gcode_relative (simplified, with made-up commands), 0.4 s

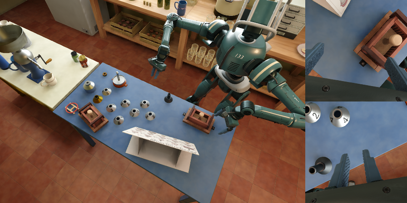R 513 -250 174, 40 10 -91, 26 -97 0, 25. L 371 282 194, 36 -21 -91, -49 -87 0, 110. Base. Camera 940 472 1152, -27 -46 -85, -87 50 0

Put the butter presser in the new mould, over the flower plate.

M2
